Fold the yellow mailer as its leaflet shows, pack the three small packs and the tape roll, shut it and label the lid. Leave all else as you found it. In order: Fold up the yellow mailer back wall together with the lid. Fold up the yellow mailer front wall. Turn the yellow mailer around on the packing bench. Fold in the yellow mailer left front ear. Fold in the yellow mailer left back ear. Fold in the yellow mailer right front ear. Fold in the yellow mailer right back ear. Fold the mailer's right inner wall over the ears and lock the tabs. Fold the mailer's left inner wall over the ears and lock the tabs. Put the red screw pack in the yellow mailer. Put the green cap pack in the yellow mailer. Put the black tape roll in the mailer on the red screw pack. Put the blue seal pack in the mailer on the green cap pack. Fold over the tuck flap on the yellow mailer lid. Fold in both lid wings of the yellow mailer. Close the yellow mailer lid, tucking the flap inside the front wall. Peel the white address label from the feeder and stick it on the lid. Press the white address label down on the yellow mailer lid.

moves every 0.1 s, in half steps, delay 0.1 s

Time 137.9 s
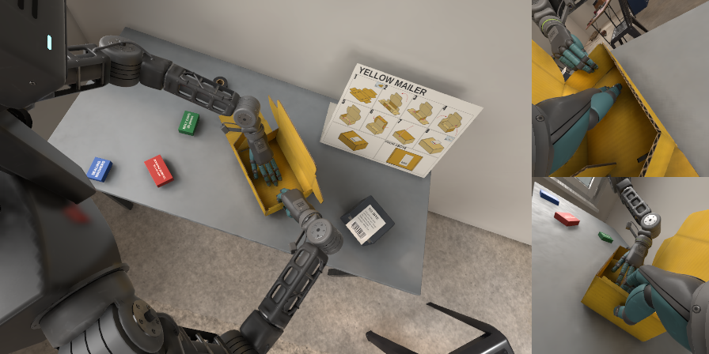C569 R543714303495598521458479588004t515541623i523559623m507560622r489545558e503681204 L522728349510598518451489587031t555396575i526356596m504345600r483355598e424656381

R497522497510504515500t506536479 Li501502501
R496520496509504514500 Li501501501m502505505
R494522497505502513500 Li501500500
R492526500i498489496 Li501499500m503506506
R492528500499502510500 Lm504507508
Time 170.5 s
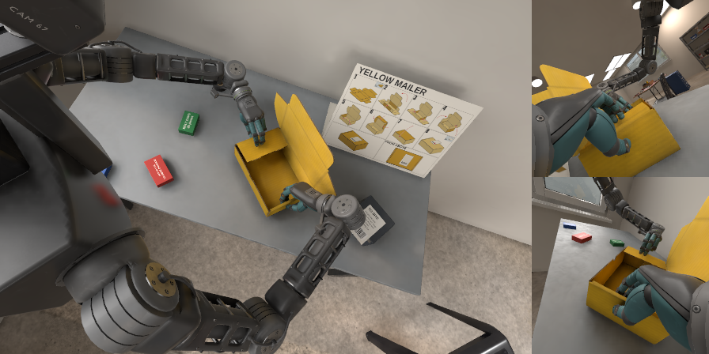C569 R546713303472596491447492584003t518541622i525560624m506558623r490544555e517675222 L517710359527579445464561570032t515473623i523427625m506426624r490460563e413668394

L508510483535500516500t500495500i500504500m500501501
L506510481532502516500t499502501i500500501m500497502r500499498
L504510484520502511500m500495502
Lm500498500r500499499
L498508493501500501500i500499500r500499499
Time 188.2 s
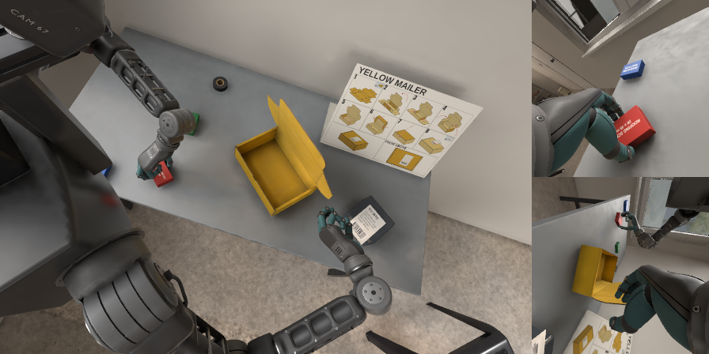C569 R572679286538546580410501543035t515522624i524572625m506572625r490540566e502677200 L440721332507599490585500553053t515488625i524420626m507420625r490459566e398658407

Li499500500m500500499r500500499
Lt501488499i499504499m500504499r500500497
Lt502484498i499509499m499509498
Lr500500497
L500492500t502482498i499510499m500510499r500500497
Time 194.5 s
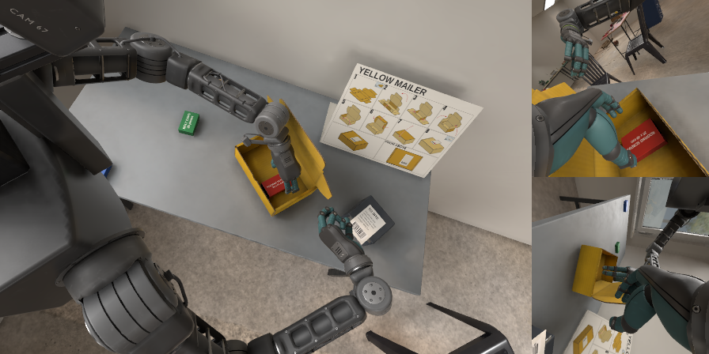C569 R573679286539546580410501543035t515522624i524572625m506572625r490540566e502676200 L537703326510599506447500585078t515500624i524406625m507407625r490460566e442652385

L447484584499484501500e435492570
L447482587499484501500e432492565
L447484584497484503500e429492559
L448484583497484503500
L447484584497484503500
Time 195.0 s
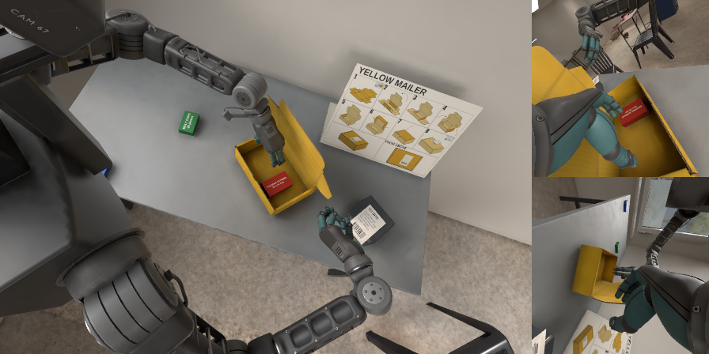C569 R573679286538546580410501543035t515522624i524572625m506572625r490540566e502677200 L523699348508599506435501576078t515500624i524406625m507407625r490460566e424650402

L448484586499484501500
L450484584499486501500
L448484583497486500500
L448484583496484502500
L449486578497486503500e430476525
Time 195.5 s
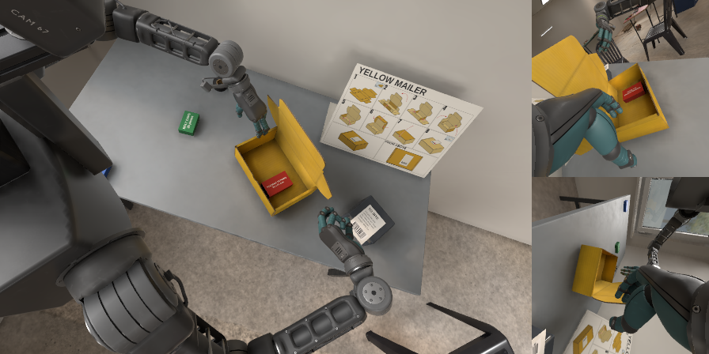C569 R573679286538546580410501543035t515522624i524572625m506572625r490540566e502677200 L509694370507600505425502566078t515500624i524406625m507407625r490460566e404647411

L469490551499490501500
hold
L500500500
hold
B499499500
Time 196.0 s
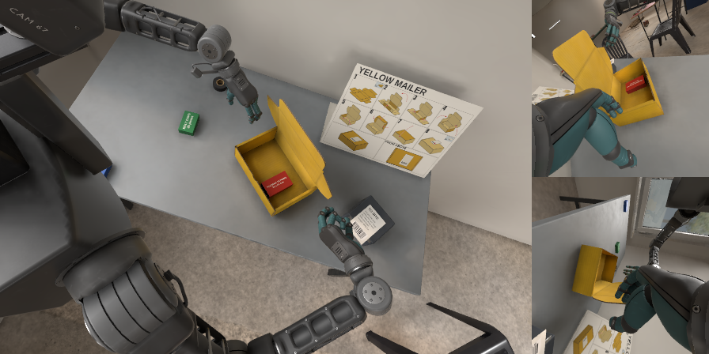C569 R573679286539546580410501543035t515522624i524572625m506572625r490540566e502676200 L505693376506600504422502563078t515500624i524406625m507407625r490460566e399644413

B494496500
B484489500
B471480499
L498504490 B460473498
B453468498
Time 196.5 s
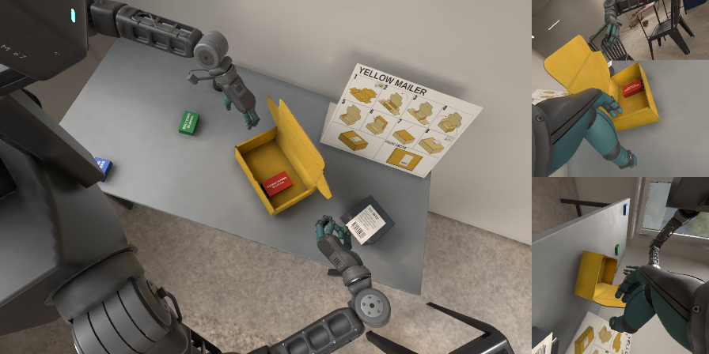C569 R569679274539546580410501543035t515522624i524572625m506572625r490540566e498676188 L502693364506600504423502563078t515500624i524406625m507407625r490460566e395644401

B449465499
B448465499
B451467499
B457470498
B465476499
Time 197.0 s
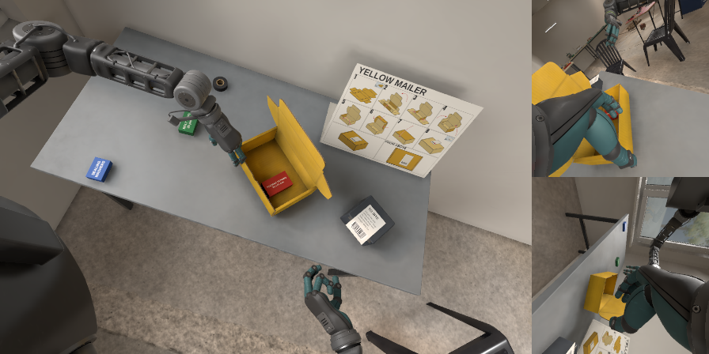C569 R559680243539546579410501544035t515522624i524572625m506572625r490540566e488676158 L492693333506600504423502564078t515500624i524406625m507407625r490460566e387644371

B476484499
B488492500
hold
hold
hold
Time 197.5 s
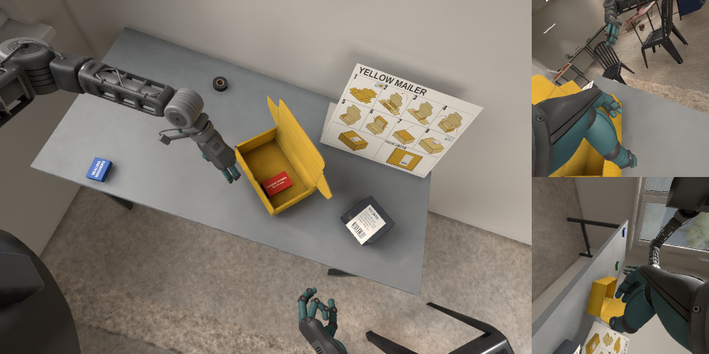C569 R557679236539546580410501544035t515522624i524572625m506572625r490540566e486676150 L490693326506600505423502564078t515500624i524406625m507407625r490460566e384644364

hold
hold
hold
hold
L482512535499492501500
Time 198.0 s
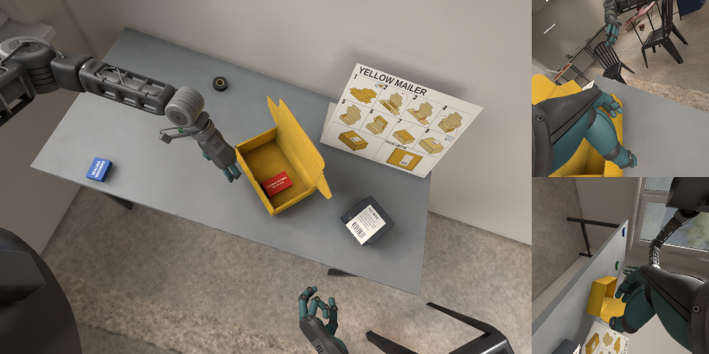C569 R557679236539546580410501544035t515522624i524572625m506572625r490540566e486676150 L490693326506600504423502564078t515500624i524406625m507407625r490460566e384644364

L460526569497482500500
L448532588497478500500
L448532586496478502500
L452530584496478502500
L454532585497478503500
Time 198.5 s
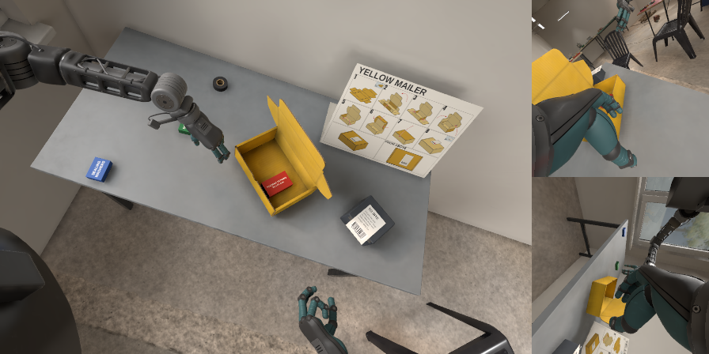C569 R557679236539546580410501544035t515522624i524572625m506572625r490540566e486676150 L478700346505600502413503549078t515500624i524406625m507407625r490460566e368644365

L451532585499478501500e449482502
L451532585497478500500
L451530585497478500500
L452532584496478502500
L452530584497478500500
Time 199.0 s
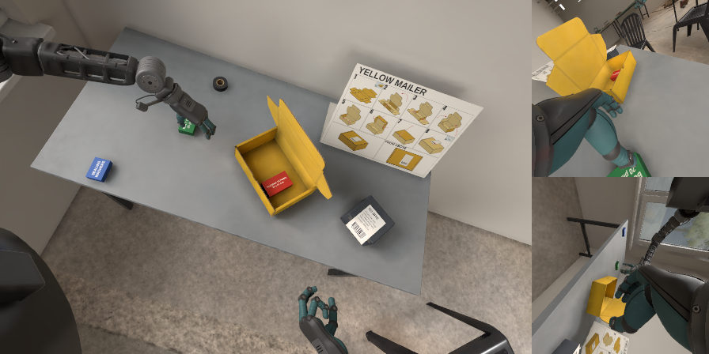C569 R557679236539546580410501544035t515522624i524572625m506572625r490540566e486676150 L465708368503600500405503531078t515500624i524406625m507407625r490460566e356640364

L456528580497478500500
L469520551
L488508519500494500500
hold
hold
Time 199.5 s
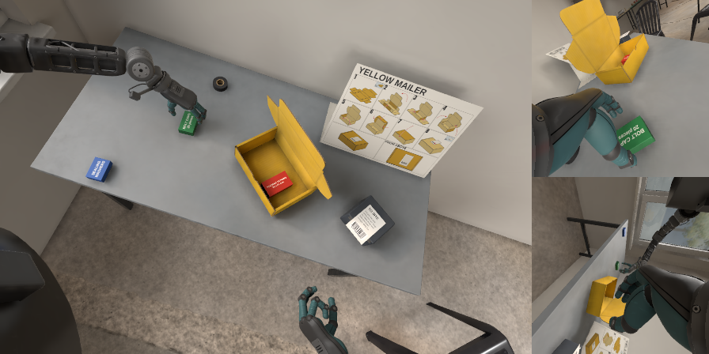C569 R557679236539546580410501544035t515522624i524572625m506572625r490540566e486676150 L459712379504600499402504520078t515500624i524406625m507407625r490460566e352640364

L497522503t500495500i500506500m500506500
L493544507t500489500i500512500m500512500
L493552505t500489500i500511500m500512500
L499542501t500489500i500511500m500512500
L500526500t500490500i500499500m500499500
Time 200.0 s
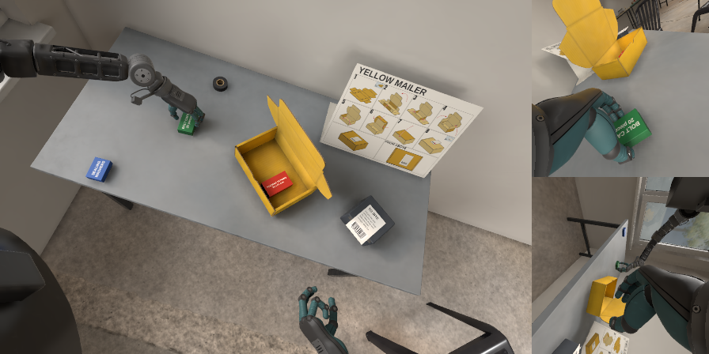C569 R557679236539546579410501544035t515522624i524572625m506572625r490540566e486676150 L458721380503600499402503520054t515488625i524419626m506420625r490460566e354644363

Lt500490500
Lt501500500i499502500m500503500
Lt501496499i499509499m500509499r500500498
Lt501490498i499512499m500512498r500500497
L500496500t501484497i500508499m500508498
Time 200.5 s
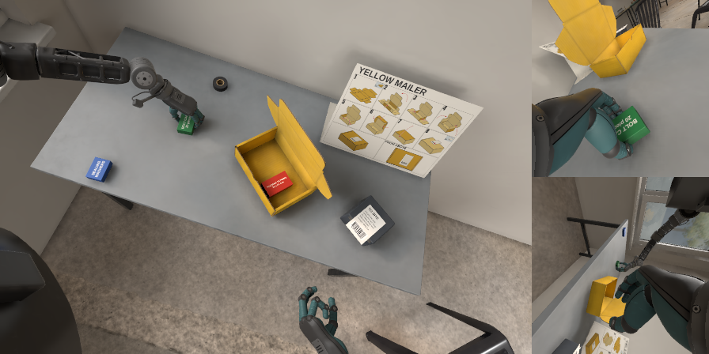C569 R557679236539546580410501544035t515522624i524572625m506572625r490540566e486676150 L458723380503600500402503520048t515485624i523422625m507423625r490460564e354644363

L500480500t501481497i500508500m499508499r500500497
L500462500i500508499r500500497
L500442503m499509498
L500434500i499509499m500509498r500499497
L500452500e492474506
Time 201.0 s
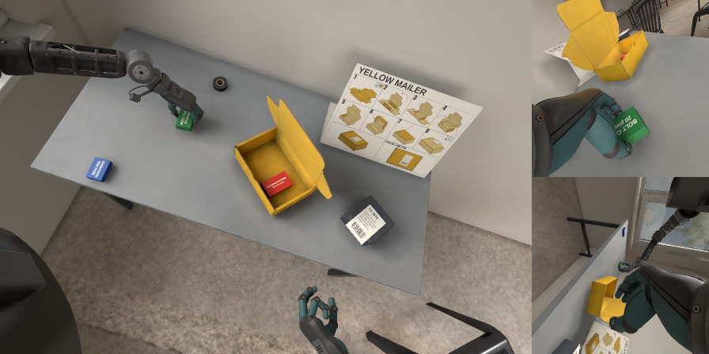C569 R557679236539546580410501544035t515522624i524572625m506572625r490540566e486676150 L458712380503600500402503520046t515484624i524422625m506423625r490459560e351640364

hold
L500498500t500482497r500499497
hold
L507498498500496500500
L542490481500482500500
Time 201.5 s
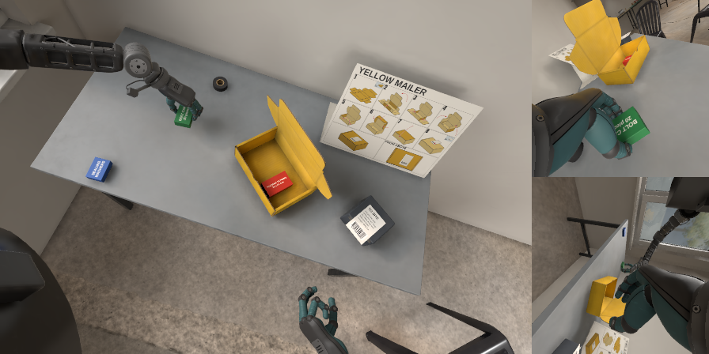C569 R557679236539546580410501544035t515522624i524572625m506572625r490540566e486676150 L458709380503600500402503519046t514484624i524422626m506423625r490458556e351638364

L579480462500470500500
L600472448500466500500
L601468449500468500500
L599470449500470500500
L597472451500472500500t502483497r500499500
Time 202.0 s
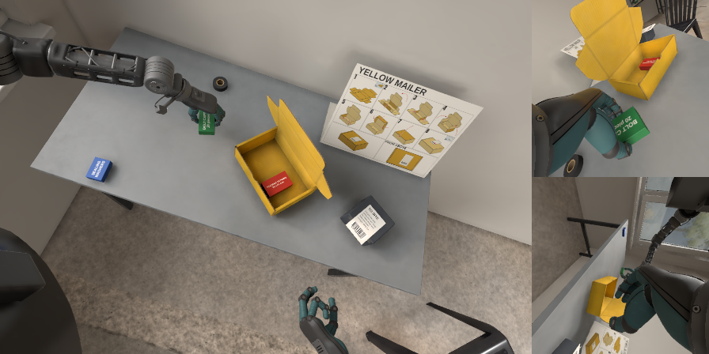C569 R557679236539546579410501544035t515522624i524572625m506572625r490540566e486676150 L482703369503600500400503492046t514484624i524422626m506423625r490458556e367643365

L599472449500474500500
L600476448500474500500
L601480449500474500500
L600488448500474500500e605512469
L599498449501472499500e607510460
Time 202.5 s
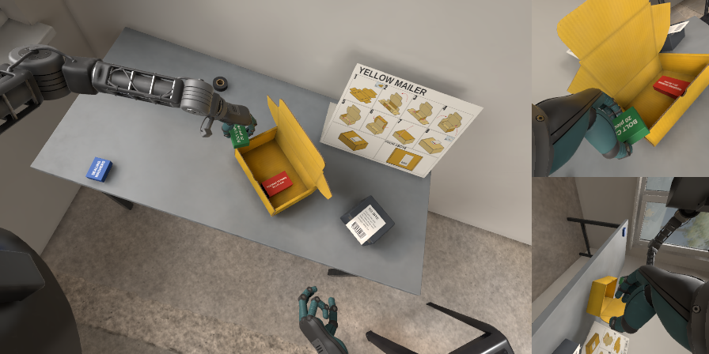C569 R557679236539546579410501544035t515522624i524572625m506572625r490540566e486676150 L508698356503600501405503469046t515484624i524422626m506423625r490457556e394648360

L594514451501470499500e606514451
L579542459500472500500
L558568469500476500500
L528586485500484500500
L507588495
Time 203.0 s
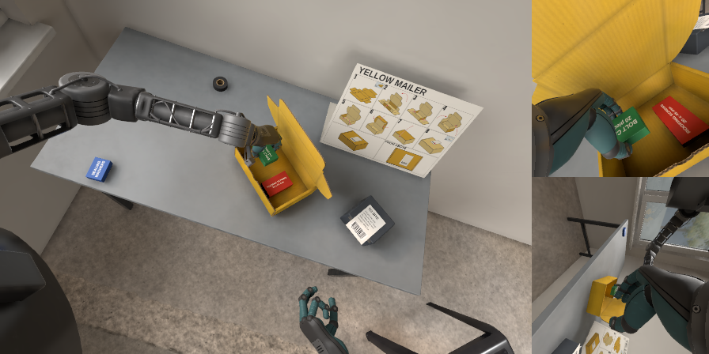C569 R557679236539546579410501544035t515522624i524572625m506572625r490540566e486676150 L526709346502600501414503449046t515484624i524422626m506423625r490457556e414654347

L496570502
L497546503
L500522500
hold
hold
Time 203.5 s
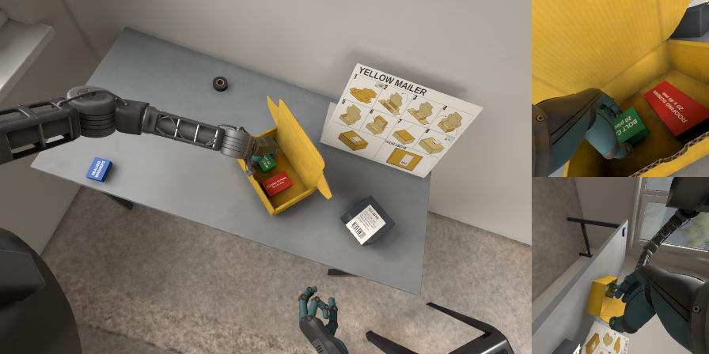C569 R557679236539546580410501544035t515522624i524572625m506572625r490540566e486676150 L526720347503600502414503449046t515484624i524422626m506423625r490457556e414658344

hold
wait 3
Le495524485
Le492542471
Le492548465
Le494544462
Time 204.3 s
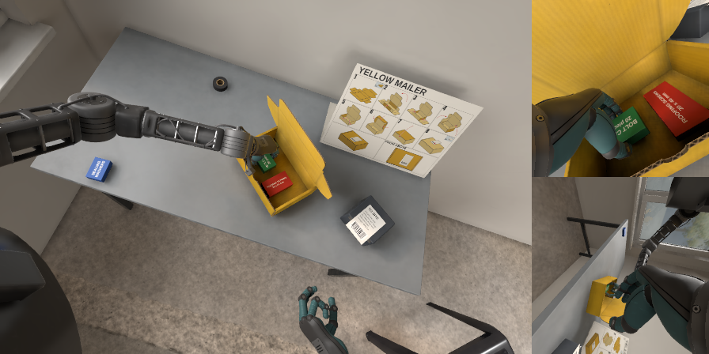C569 R557679236539546580410501544035t515522624i524572625m506572625r490540566e486676150 L526720347503600501414503449046t515484624i524422626m506423625r490457556e413664339

Le496542458
Le498540455
Le500538453
Le502534450
Le505530447
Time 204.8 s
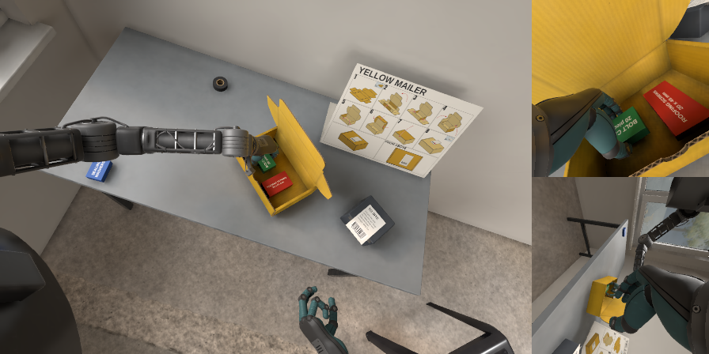C569 R557680236539546579410501544035t515522624i524572625m506572625r490540566e486676150 L526720347503600501414503449046t515484624i524422626m506423625r490457556e413675328

Le508528445
Le508522447
L500500500
hold
L500500503
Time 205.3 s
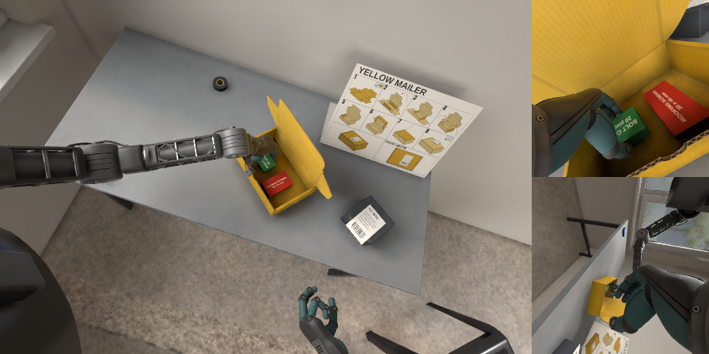C569 R557679236539546579410501544035t515522624i524572625m506572625r490540566e486676150 L526720346503600502414503449046t515484624i524422626m506423625r490457556e414679318

hold
hold
L500502500t501489498i500505499m500506498
L500504500t500497500i500501500m500501500
Lt500501500i500498500m500498500e496496513
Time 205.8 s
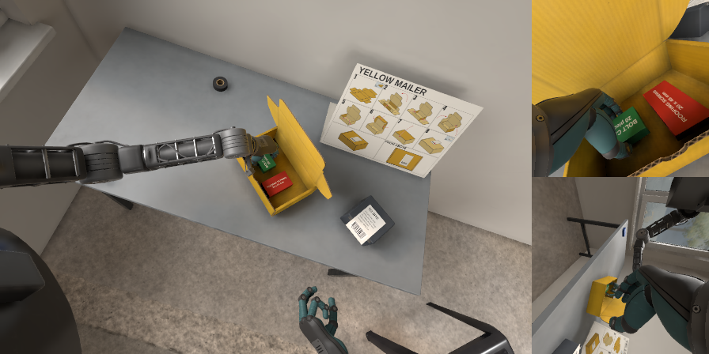C569 R557679236539546580410501544035t515522624i524572625m506572625r490540566e486676150 L526721347503600502414503449047t515485624i524422626m507423625r490457556e414679318

L500496500t500503500i500496500m500496500
L499484501t500506500i500494500m500494500r500501501e495494520
L500474497t500518500i500483500m500483500r500502505e497492521
L500464497t500515500i500486500m500485500r500501505e497486527
L499452499m500491499r500501505e497480533
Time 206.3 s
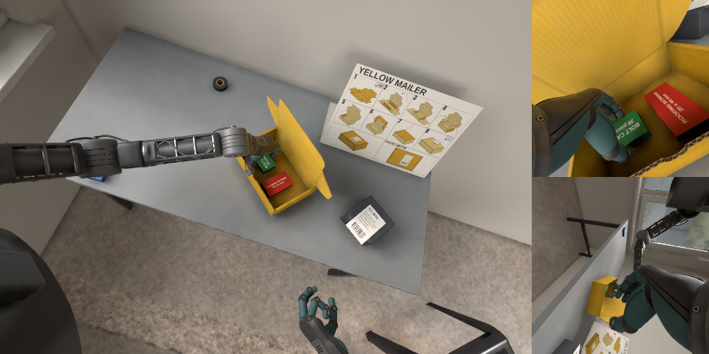C569 R557679236539546580410501544035t515522624i524572625m506572625r490540566e486676150 L525717346503600502414503449073t514497625i524409626m507409626r490458559e413677324

L500436500t501502500r500501505e501476537
L497428506r500501504e500476535
L473438532r500501503e481482545
L449456561e455492548
L435476585e445496547
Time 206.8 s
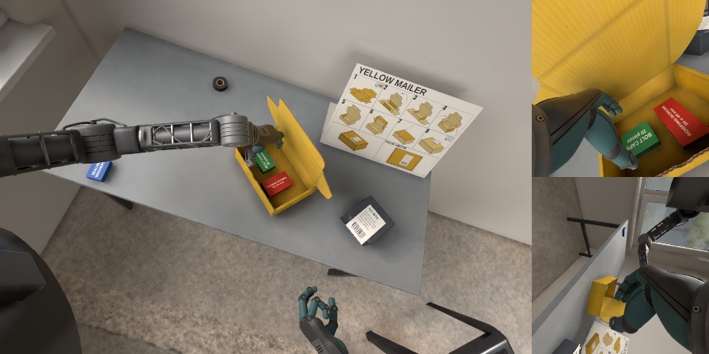C569 R557679236539546580410501544035t515522624i524572625m506572625r490540566e486676150 L522702350503600502414504449083t515502625i524404626m507405625r490460565e409672334

L440486592
L446492594
L450496595
L453502598
L453508598
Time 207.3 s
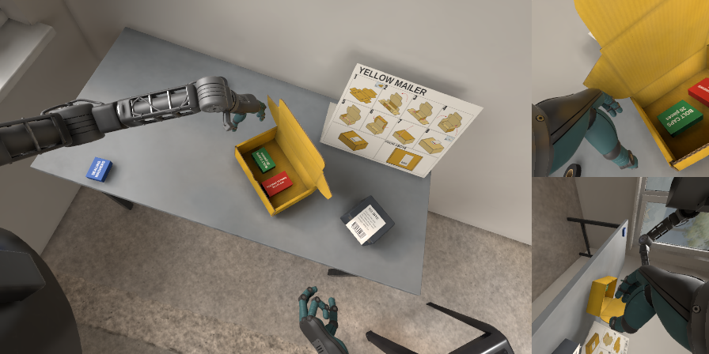C569 R557679236539546580410501544035t515522624i524572625m506572625r490540566e486676150 L507699374503600502414503449083t515502625i524404626m507405625r490460566e397670344

L454512599
L454514599
L456518598
L456522598
L456528595
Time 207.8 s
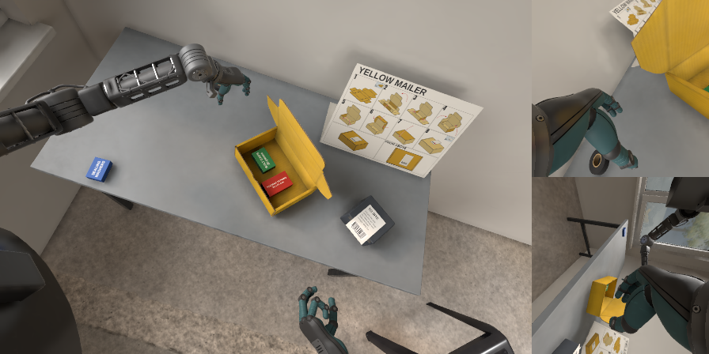C569 R557679236539546580410501544035t515522624i524572625m506572625r490540566e486676150 L495702400502600502414503449083t515502625i524404626m507405625r490460566e392666350

L456532595
L455538592
L458538584501500499500
L472526551
hold
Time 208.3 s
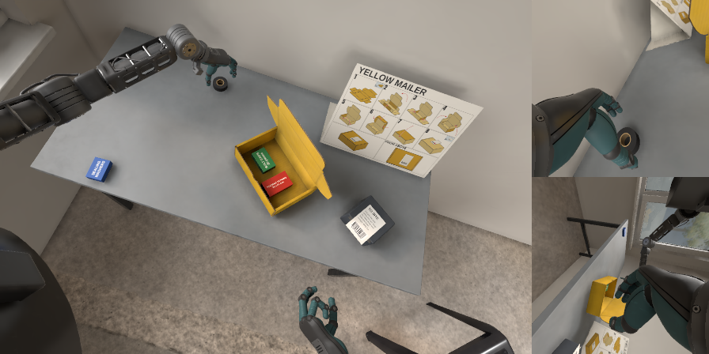C569 R557679236539546580410501544035t515522624i524572625m506572625r490540566e486676150 L483711423503600502414503449083t515502625i524404626m507405625r490460566e393661353

L500500500
hold
L499504501t500495500i500505500m500507501
L497522506t500489500i500511500m500513501
L495542506i500511500
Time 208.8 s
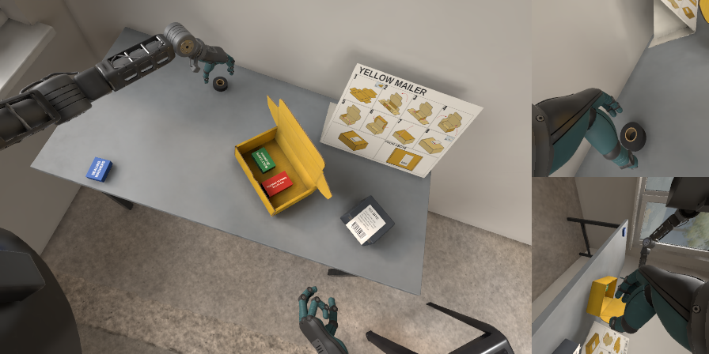C569 R557679236539546580410501544035t515522624i524572625m506572625r490540566e486676150 L483712424503600502414504449076t515499625i524407626m507409625r490460566e393661353

L497546503t500490500i500510500m500512500
L500540500t500490500i500511500m500513500
L500524500t500491500i500512500m500512500
Lt500491500i500511500m500502500
Lt500502500i500506500m500498500
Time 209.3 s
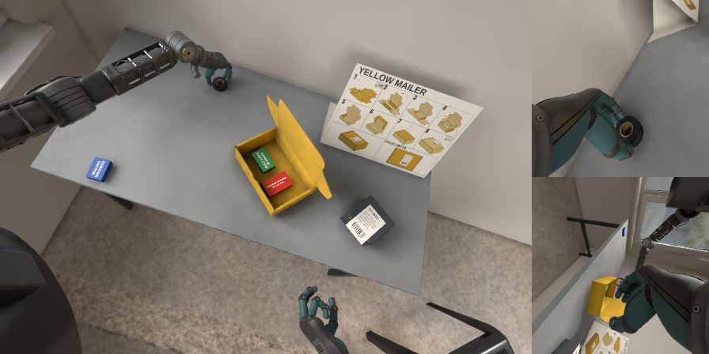C569 R558679236539546580410501544035t515522624i524572625m506572625r490540566e486676150 L483719426504600503414505449045t515486625i524424626m507426626r490460566e395662351

Lt500499499i499503499m499503499
Lt500494499i499506499m499507499r500500499
L494512495m500506499r500499498
L491496495t500493499m500506499r500500497
L491474495t501493499i499506499r500500497
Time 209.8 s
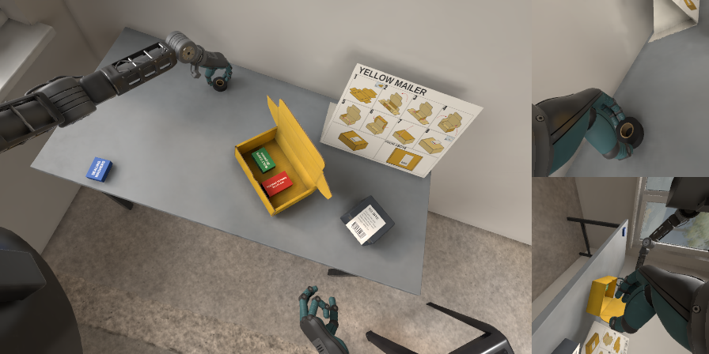C569 R557679236539546580410501544035t515522624i524572625m506572625r490540566e486676150 L483719426504600503414505449044t515485624i524425626m506427626r490459564e395662352

L494448497t501493499i499506499m500506498r500500498
L501432501t500494499i500505499m500504499r500499498
L503450503t500494500i500505500m500503500
Lt499501501i500498501m500498501r500500505
Lt500495500i500501500m500501500r500501504
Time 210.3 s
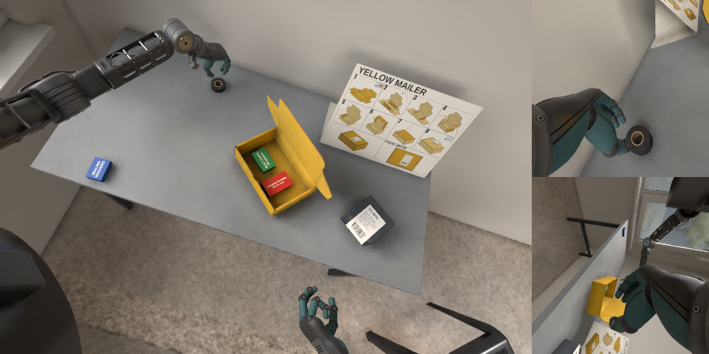C569 R557679236539546580410501544035t515522624i524572625m506572625r490540566e486676150 L482708425503600502414504449026t515475623i523434625m506434624r490459561e392660354

Lt500501501i500497501m500497501r500501504
hold
Lt500504501i500496501m500495501
L500510492t500514500i500485500m500485500
L499522480t500525500i500474500m500474500
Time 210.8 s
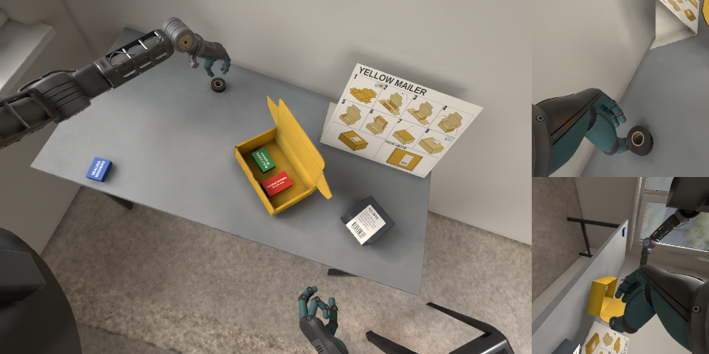C569 R557679236539546580410501544035t515522624i524572625m506572625r490540566e486676150 L482708425503600502414504449032t515477625i523430626m506429625r490460566e392661353

L499522480t500523500
Li500488499
hold
hold
L501524499t500499500i500501500m500502500
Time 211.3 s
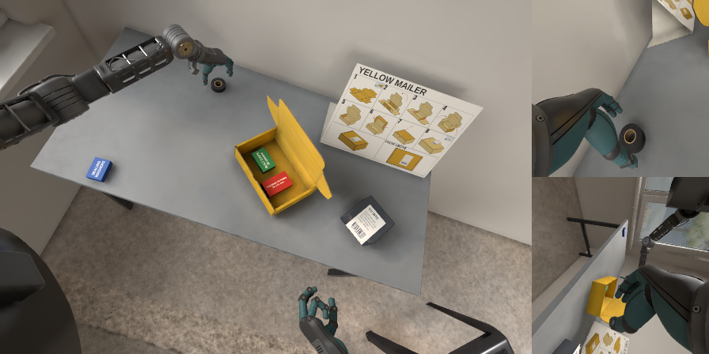C569 R557679236539546580410501544035t515522624i524572625m506572625r490540566e486676150 L482711422503600502414504449082t515502625i524405625m506405625r490460566e391663352

L501546499t500489500i500512500m500512500
L501554499
L500542500t500490500i500511500m500512500
L500524500t500491500i500511500m500512500
L500508500t500491500i500512500m500512500
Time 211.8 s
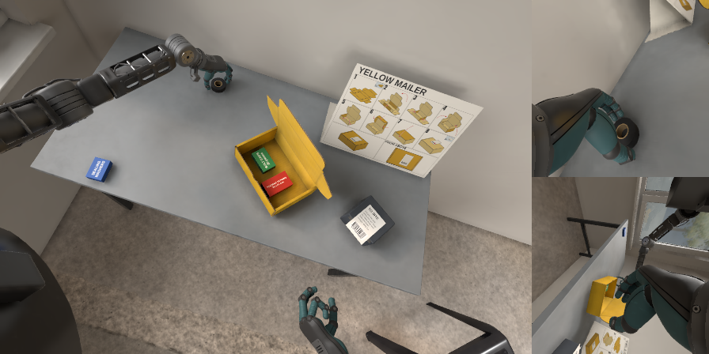C569 R557679236539546580410501544035t515522624i524572625m506572625r490540566e486676150 L483721422503600502414504449058t515491625i523418626m506418625r490460566e394664350

Lt500491500i500511500m500499500
Lt500499499i500501499m500501499
Lt500492499i500502499m500504498r500499498
L500498500t501486498i499506498m500509498r500500497
L500482500t502483498i499508499
